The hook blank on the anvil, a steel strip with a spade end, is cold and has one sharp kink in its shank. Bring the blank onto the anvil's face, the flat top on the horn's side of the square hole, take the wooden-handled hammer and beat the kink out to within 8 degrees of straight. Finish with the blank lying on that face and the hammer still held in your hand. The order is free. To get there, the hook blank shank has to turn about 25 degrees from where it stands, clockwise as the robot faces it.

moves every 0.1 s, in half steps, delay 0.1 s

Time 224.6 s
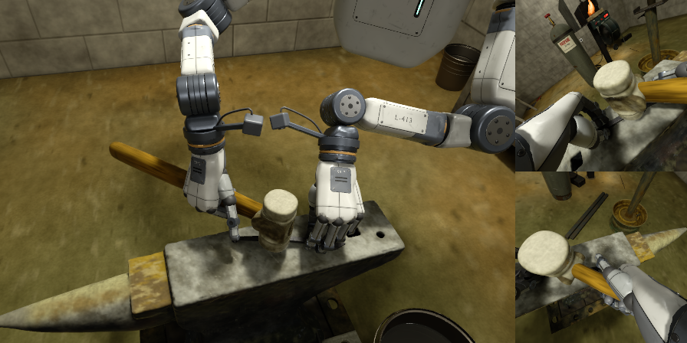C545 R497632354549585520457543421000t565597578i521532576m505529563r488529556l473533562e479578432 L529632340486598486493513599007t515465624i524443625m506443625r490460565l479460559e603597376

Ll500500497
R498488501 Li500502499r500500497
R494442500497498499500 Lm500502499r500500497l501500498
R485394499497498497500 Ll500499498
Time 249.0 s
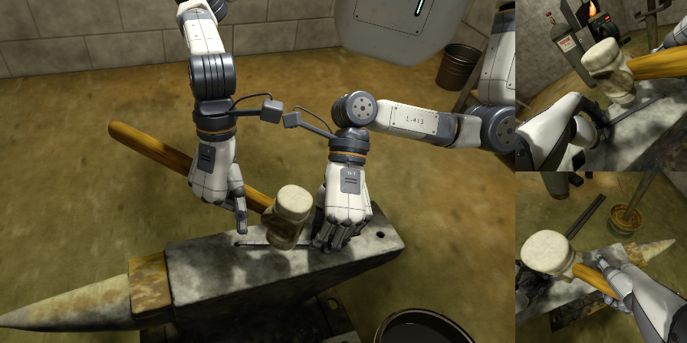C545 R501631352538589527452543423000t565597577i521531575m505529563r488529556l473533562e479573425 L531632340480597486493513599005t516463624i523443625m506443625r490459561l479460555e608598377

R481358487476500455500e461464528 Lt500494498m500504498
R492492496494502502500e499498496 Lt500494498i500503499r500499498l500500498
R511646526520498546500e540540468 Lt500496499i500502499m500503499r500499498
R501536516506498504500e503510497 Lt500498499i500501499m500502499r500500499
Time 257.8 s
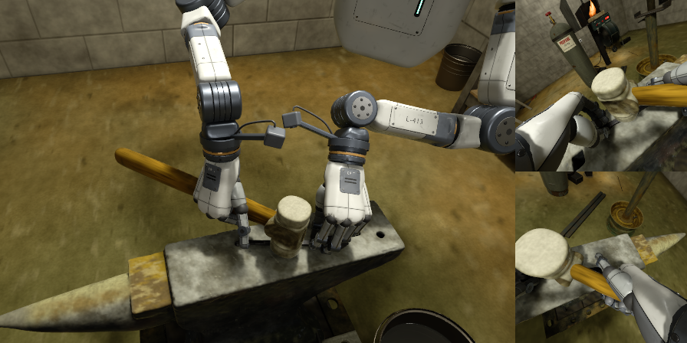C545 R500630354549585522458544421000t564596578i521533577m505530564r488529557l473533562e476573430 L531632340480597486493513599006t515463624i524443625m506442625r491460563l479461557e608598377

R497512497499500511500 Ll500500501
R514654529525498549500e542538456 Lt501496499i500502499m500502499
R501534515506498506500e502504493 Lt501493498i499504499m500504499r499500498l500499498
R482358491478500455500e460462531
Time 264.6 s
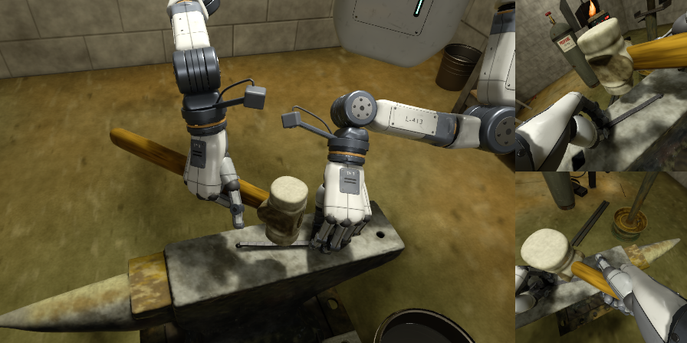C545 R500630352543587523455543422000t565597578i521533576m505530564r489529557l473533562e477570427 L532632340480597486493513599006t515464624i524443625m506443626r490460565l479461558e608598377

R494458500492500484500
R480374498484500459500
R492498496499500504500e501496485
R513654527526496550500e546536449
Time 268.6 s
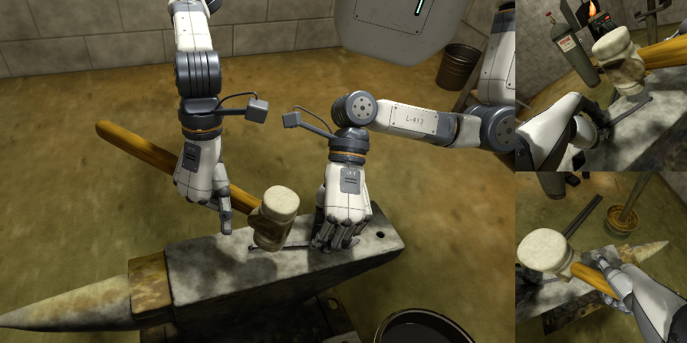C545 R495633351533591527448541425000t565597576i521530573m505529562r488529556l473534563e478568423 L532632340480597486493513599006t515464624i524443625m506443626r490460565l479461558e608598378

R489370498480496458500e459466535 Lt500499500
R486402496485500473500 Lt501498500m500501499
R508572504508498531500 Lr500500499
R512664534529496547500 Ll500500499
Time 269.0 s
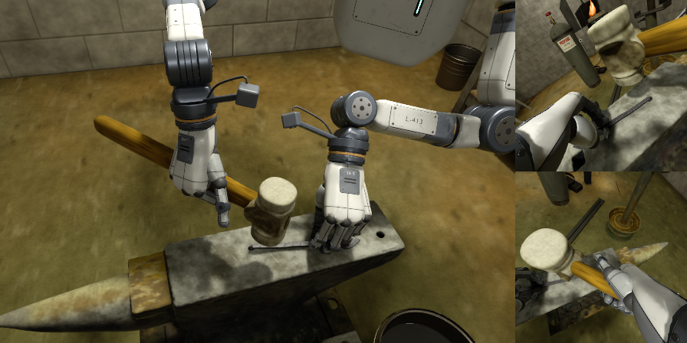C545 R494627351537589525451542423000t565597578i521533576m505530564r489529557l473533562e476567425 L532632340480597486493513599005t516463624i524443625m506443625r490460565l479461558e608598378

R497482503495498491500
R483362499481496456500e456460534 Lt500499500
R490460495494500494500e489482498
R515642518521498550500e547538446 Lt501500500l500500501
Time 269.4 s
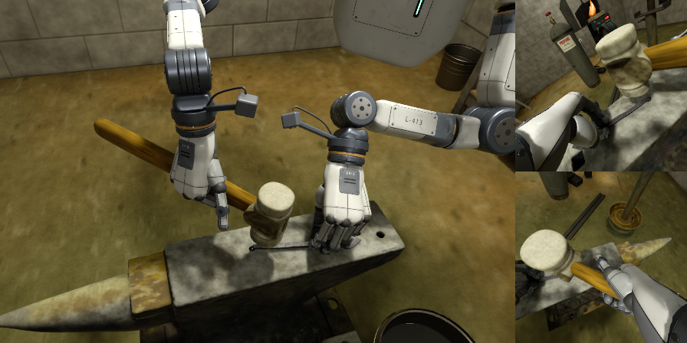C545 R494618349545587519455541421000t565597577i521532575m505530563r488530556l473533562e474564427 L532632340481597486493513599005t515463624i524443625m506443625r490460564l479461557e608598377

R508620531522498533500 Lr500500501
R491396497483494468500
R480380498483498463500
R502530499503498516500
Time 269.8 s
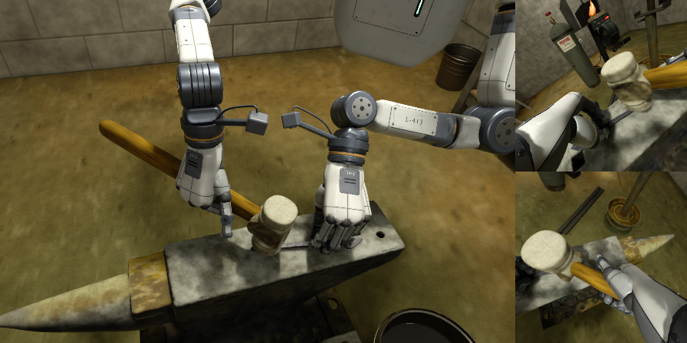C545 R493618350547586519456542421000t564597578i521533577m505530564r489529557l473533562e474565428 L531632340481597486493513599005t515463624i524443625m506443625r490460565l478461558e608598377

R515668531528496552500e550546447
R498532513504498507500e503506491 Lt499499500
R482358498480498454500e456462538 Lr500500499
R485430494490502482500e480480511 Lt500499500l501500499
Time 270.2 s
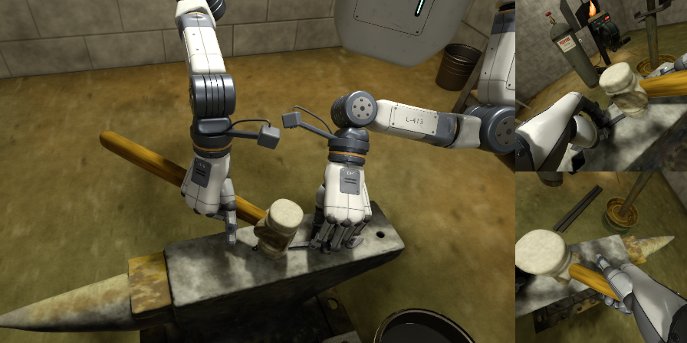C545 R493623352545586524455545423000t564597578i521533578m505530564r489529557l473533562e474566428 L531632340480597486493513599005t515463624i524443625m506443625r490460564l478461558e608598377

R511610513516498541500e538530456
R496664546529498547500e537544466
R456482525496496493500e474490530
R421378535487498462500e442458566 Ll500500501
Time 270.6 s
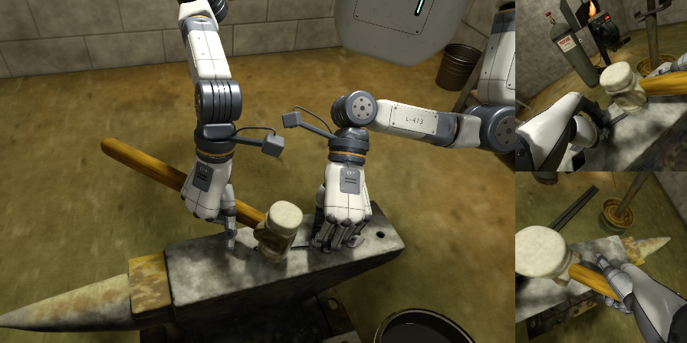C545 R492631354536589527452542423000t565597577i521530575m505529562r488529556l473533562e475567427 L531632340480597486493513599005t515463624i524443625m506443625r491460564l479461557e608598378

R434366510480502465500e457456546 Lt501500500r499500501
R483418493
hold
R494496502497500497500
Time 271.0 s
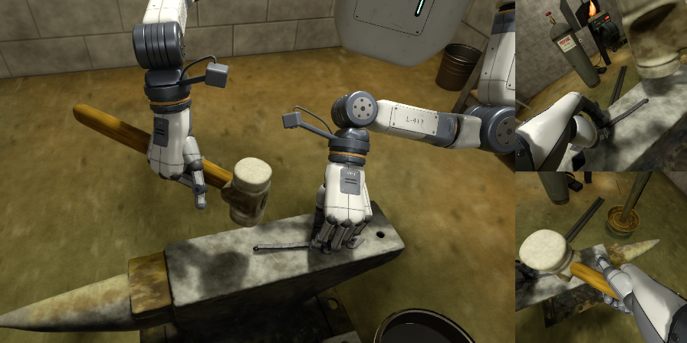C545 R485614355548585521457543421000t564597578i521533577m505530564r489529557l473533562e470562433 L531632340480597486493513599005t515463624i524443625m506443625r490460564l479461558e608598378

hold
hold
R491488499
R480486498 L500500500
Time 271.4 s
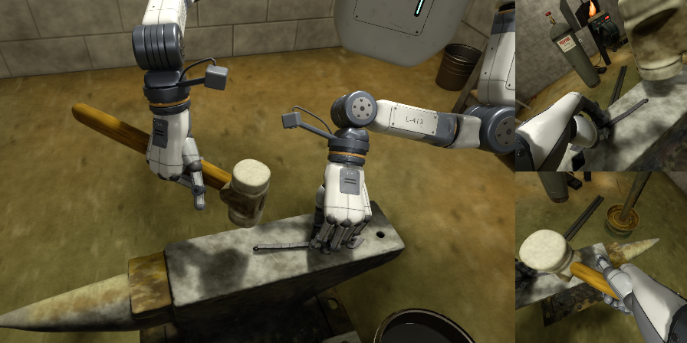C545 R484614355548585521457544421000t564597578i521533577m505530564r489529557l473533562e470561433 L531632340481597486493513599005t515463624i524443625m506443625r490460565l479461558e608598378

R466480499 L500500500506498498500
R455478498 L499500498514494497500t500501500i500499500m500499500e484496489
R446476497 L497500497518492496500t500503500i500497500m500497500
R442474496 L497502497517492494500
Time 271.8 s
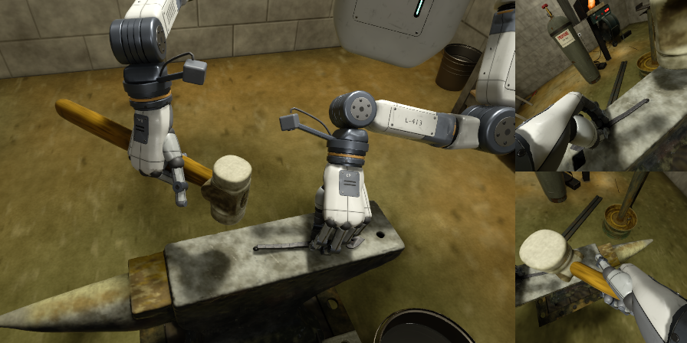C545 R475612355548585521457544421000t564597578i521533577m505530564r489529557l473533562e470560432 L531632340483598493489505599007t515464624i524442625m506442625r490460565l479461558e605597376

R440472497 L499502498511496496500
R440470497 Lt500497500i500502500m500502501r500500502l500500501
R444472498 Lt500496500i500503500
R448474496 Lm500503501
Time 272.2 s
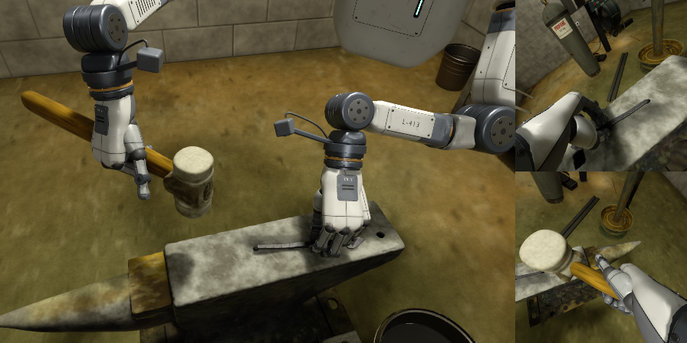C545 R462608355548585521457544421000t564597578i521533577m505530564r489529557l473533562e471557428 L531632339485599498488500599007t515465624i524442625m506443625r490460566l478461559e603597375

R459478497 Lt500501500i500504501m500498501
R472480497
R485484499 Lt500496499i500500499m501500500
Lt501487497i499503498m500504499r500500498l501500499
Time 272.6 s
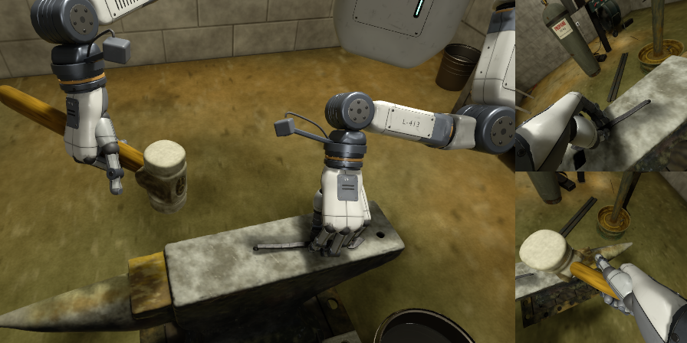C545 R455606355548585521457544421000t564597578i521533577m505530564r489529557l473533562e472555425 L531632339485599498488500599007t515466625i524444626m506443624r490460566l478461559e603597375

Lt502480493i498506496m500507497r500500497l501500497
Lt502479492i498509496m499509496
Lr500500497
Lt501488496i499506498m499507498r500500497l500500498
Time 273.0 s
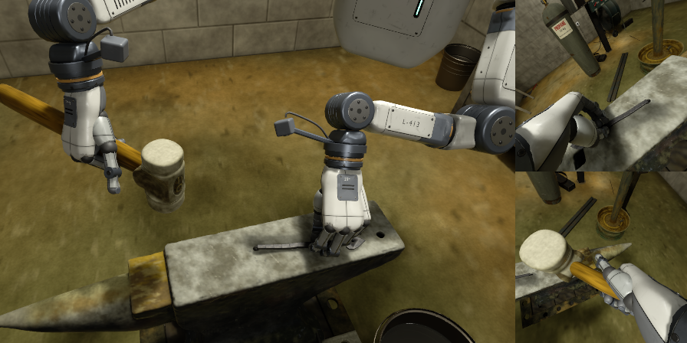C545 R455606355548585521457543421000t564597578i521533577m505530564r489529557l473533562e472555425 L531632339485599498488500599003t515461624i523444625m506443624r490460563l479461557e603597375

Lt501494498i500503499m500504499l500500498
R500492500 Li500499501m500502500r500499498
hold
hold
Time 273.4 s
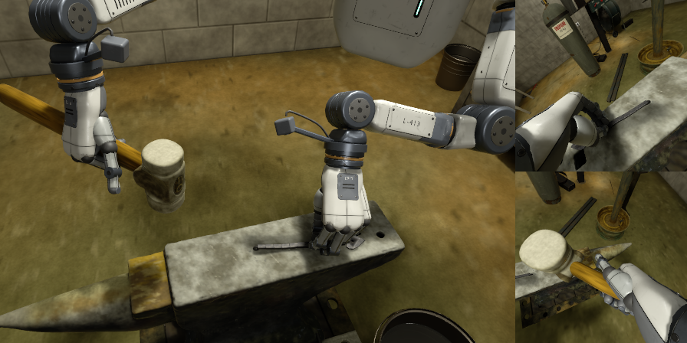C545 R456606355548585521457544421000t564597578i521533577m505530564r489529557l473533562e472555425 L531631339485599498488500599000t515457622i523447624m506444625r490459561l479460555e603596375

hold
L501506502e502494493
L499506503e505478471
R500490500 Le508466455
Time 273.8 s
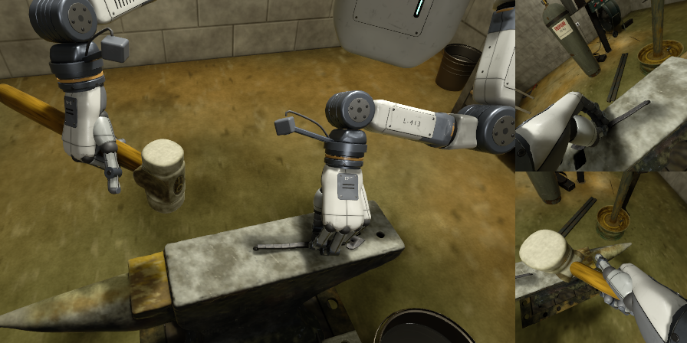C545 R455606355548585521457543421000t564597578i521533577m505530564r489529557l473533562e472555425 L531631339485599497488501599000t515457622i523447624m506444625r490459560l479460555e604594372

Li500501500m500503499l500499500e507460451
L499506504503500501500t501496499e503456453
Lt501494498m500504498e500452456
Le497450459
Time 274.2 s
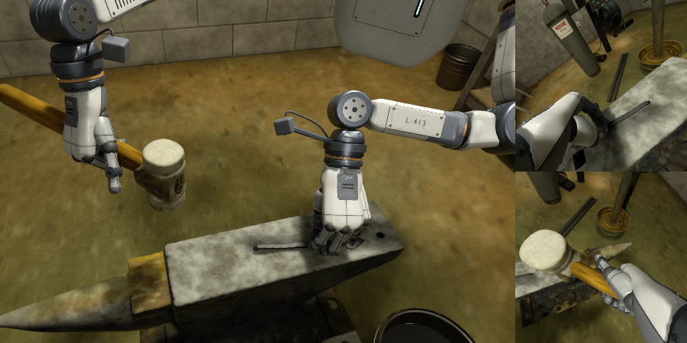C545 R456606355548585521457543421000t564597578i521533577m505530564r489529557l473533562e472555425 L531631339485599497487501599000t515457622i523447624m506444625r490459560l478460555e605585362

Le492448463
L497506505i500502499r500499499l501500499e488448466
L498506507t501493497m499504498e485446469
Lt502492497m499505498r500499498e482444472
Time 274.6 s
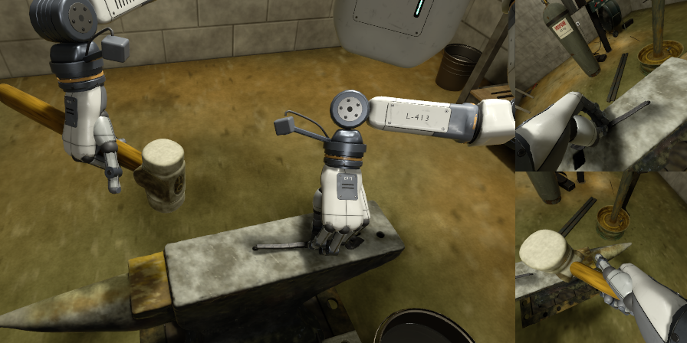C545 R456606355548585521457543421000t564597578i521533577m505530564r489529557l473533562e472555425 L531631339485599497487501599000t515457622i523447624m506445624r490458560l479460554e603573354

Lt501494499m500504499l500500499e480444477
L498506507t501497499i500500501m500502499e475444481
L500506506504498499500t501498500m500502500r500500501l500500501e475452487
L505506503502490499500e482474496
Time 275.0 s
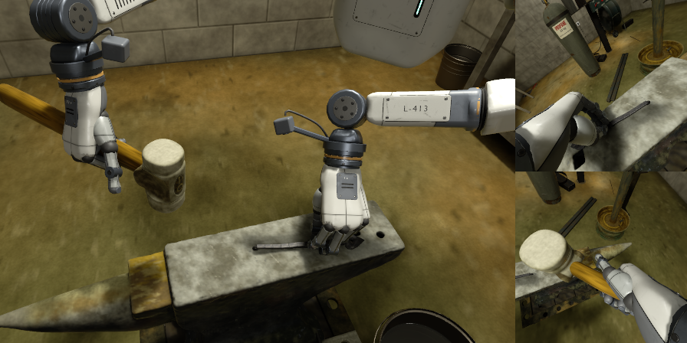C545 R456606355548585521457543421000t564597578i521533577m505530564r489529557l473533562e472555425 L531631339485599497486501599000t515457623i523448624m506444624r490458559l478460553e598561350

L508506499502482499500i500499500m500503499r500501502
L511506496502476499500t501497499m500503499l501500501
L512506498501476497500i500501499
L511506509499480498500t500495498m500503499
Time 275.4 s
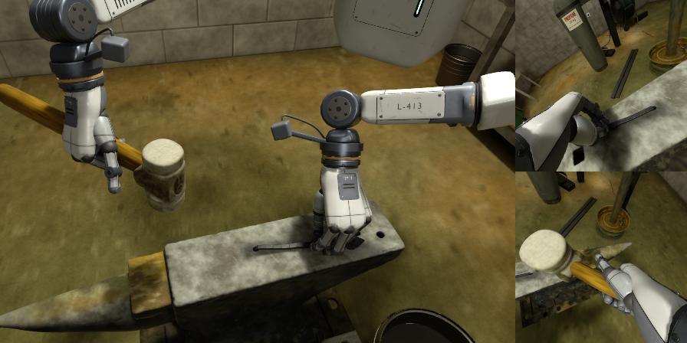C545 R456606355548585521457543421000t564597578i521533577m505530564r489529557l473533562e472555425 L533631338485599496471500596000t516458623i523447624m506445624r490459561l479460555e596561351

L508506518499482498500t500496499i500501500
L505506526502482499500
L501506529502482499500
L501506527502484499500r500500501
